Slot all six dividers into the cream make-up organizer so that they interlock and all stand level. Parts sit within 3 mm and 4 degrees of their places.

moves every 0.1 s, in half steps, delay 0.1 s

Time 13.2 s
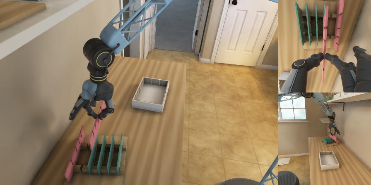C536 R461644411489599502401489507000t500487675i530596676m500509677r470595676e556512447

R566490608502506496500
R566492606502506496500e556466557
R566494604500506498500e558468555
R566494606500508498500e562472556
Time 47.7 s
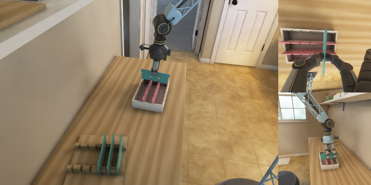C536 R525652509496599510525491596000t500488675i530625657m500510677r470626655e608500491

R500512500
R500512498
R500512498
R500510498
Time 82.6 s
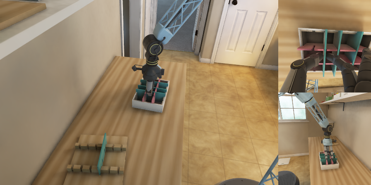C536 R518669485502600507524493597008t500483675i530618663m500514677r470626655e591511484

R500488500i500505496
R500474500t500499500i500503497
R493456487500506500500i500502498m500501500
R484444468500512500500i500503497
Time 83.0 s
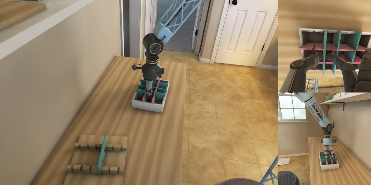C536 R518667485502600507524493597011t500482675i530622659m500516678r470625656e591509484

R467448440498522500500
R455462416498530500500e451468452
R449478403498536498500i500504496e438478442
R445482401500538498500e437484440
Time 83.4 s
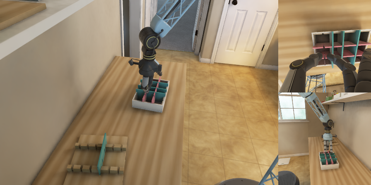C536 R512657475502600506538494592012t500481675i530622660m500517678r470625656e587501478

R447488399500540500500
R447490401500540500500i500505496
R447494401498538500500
R445494401498538500500i500503498
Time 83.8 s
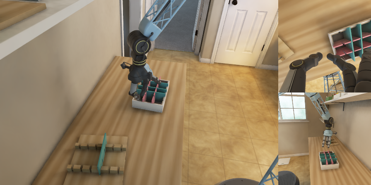C536 R502654454504600505562493578012t500481675i530622659m500517678r470625656e574499466

R447496401500538502500
R447496401500538502500
R447498399500538500500
R447500401500538500500e450510428
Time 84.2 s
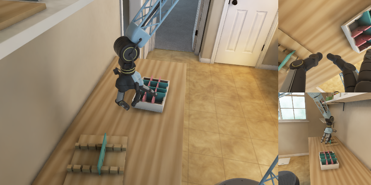C536 R490653434505600503581494559012t500481675i530625657m500517678r470625656e563500453

R447504401500538502500e452510424
R447504401500538502500e454516426
R447506399500538502500e456520426
R447506401500538500500e458524425
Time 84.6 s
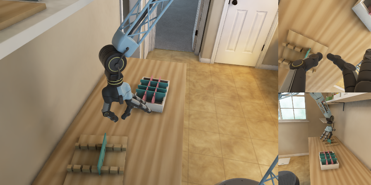C536 R479654414505600502594495534012t500481675i530624658m500517678r470625656e553502439

R451510406500536500500e462528427
R456512412500534502500e466528432
R462516427500528502500e474526443
R470518444500522502500e479526453
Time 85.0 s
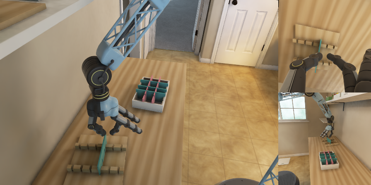C536 R469656394505600501599495509012t500481675i530624658m500517678r470625656e545508424

R480522465500514502500e485526470
R490518483e490520485
R498514496e496510496
hold
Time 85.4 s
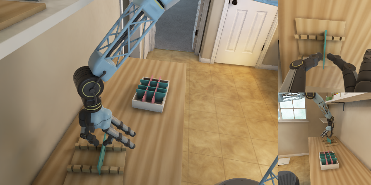C536 R465660386505600500600495497013t500481675i530624658m500517678r470625656e542513417

hold
hold
R502510500498502500500
R502522500
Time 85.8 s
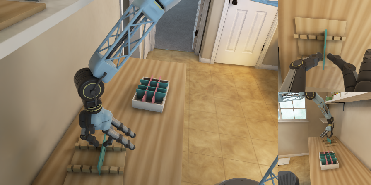C536 R465661386504600500600496497013t500481675i530624658m500517678r470625656e542513416

R502532500
R500528500
R500524498
R500516500
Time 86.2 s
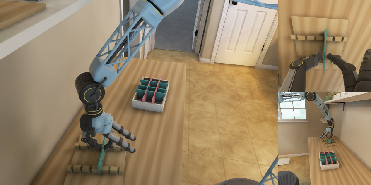C536 R465666386505600499600495497013t500481675i530624658m500517678r470625656e541518417

R500508500
hold
hold
R500500500
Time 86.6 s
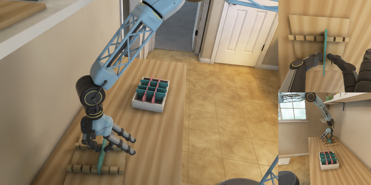C536 R465668386504600499600496497013t500481675i530624658m500517678r470625656e541519416

hold
Rt500502500m500497500
Rt500504500m500496500
Rm500496500
Rt500504500m500496500
Rt500504500m500496500
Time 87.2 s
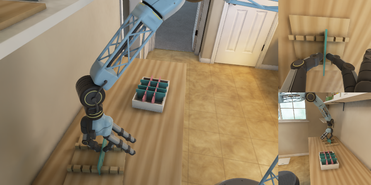C536 R465668386504600499600496497006t500484675i530624658m500514678r470625656e541520416

Rm500496500
Rt500502499m500496498r500499501
Rt500508496i500497502m500485493r500494505
Rt500515493i500494505m500476487r500493506
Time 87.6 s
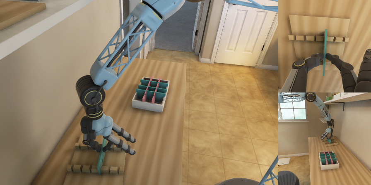C536 R465668386504600499600496497002t500486676i530624658m500511678r470625657e541519416

Rt500517492i500491507m500474486r500493506
Ri500493505m500474486r500492506
Ri500495503r500492506
Ri500499501r500492506
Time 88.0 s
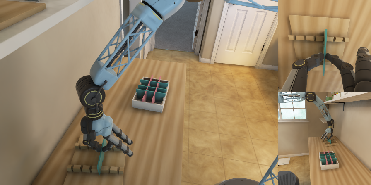C536 R465668386504600499600496497000t500488675i530609670m500510677r470615665e541520416

Ri500501499r500492505
Rr500492505
Ri500504497r500510492
Ri500505497r500511493
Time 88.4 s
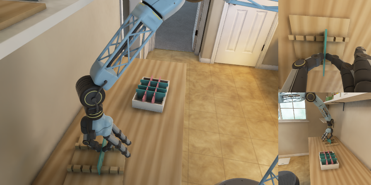C536 R465668386504600499600496497000t500488675i530604673m500510677r470606671e541520416

Ri500505497r500511492
Ri500504497r500510492
Ri500504497r500504497
Ri500504497
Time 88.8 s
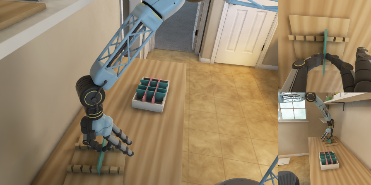C536 R465668386504600499600496497000t500488675i530607671m500510677r470620661e541520416

Ri500505497r500504496
hold
hold
hold
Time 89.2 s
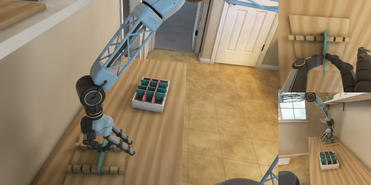C536 R465668386504600499600496497000t500488675i530610669m500510677r470624657e541520416

R500484500
R500464500
R500432500
R503412506500498500500
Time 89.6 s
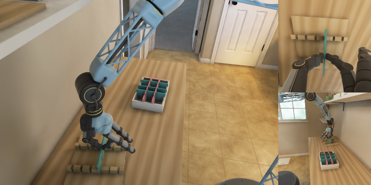C536 R465664386504600499600496497000t500488675i530611668m500510677r470625656e541517417

R518412532500486498500e527424527
R537428563500472498500
R549450584502464498500
R553464595502460498500
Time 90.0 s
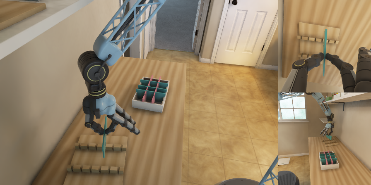C536 R469648394504600500599496509000t500488675i530611668m500510677r470625656e546503422

R555478597502458498500
R555484597502458498500
R555488595502460498500
R555490597502460498500
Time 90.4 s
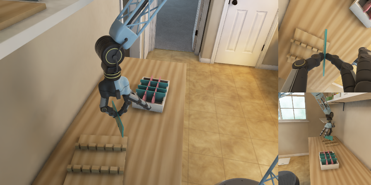C536 R481643413504600504592495538000t500488675i530611668m500510677r470625656e556494437

R555494597502458498500e547476560
R555494597502458498500
R555496597504460500500
R557500597504460500500
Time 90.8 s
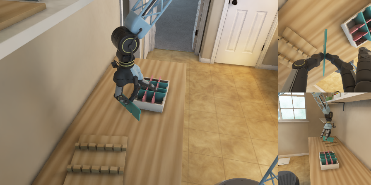C536 R492642433503600506577493563000t500488675i530611668m500510677r470625656e565489450

R557502597502460500500
R555504597502460500500
R555508597502460500500
R555510595502458500500
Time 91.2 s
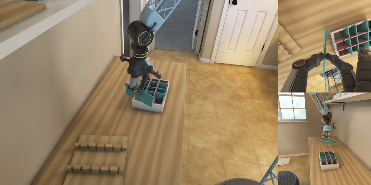C536 R503642453500600509556493582000t500488675i530611668m500510677r470625656e577487462

R552514589502462502500
R549518582502466502500
R539524567502472500500
R528526550502478500500
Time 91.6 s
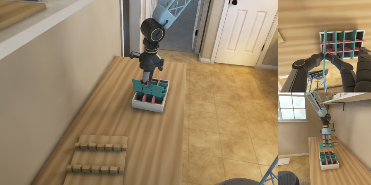C536 R514646471497600509532492594000t500488675i530611668m500510677r470625656e589488474

R515526526502488500500
R507522511e496508502
R500512500e491504495
Re496498498
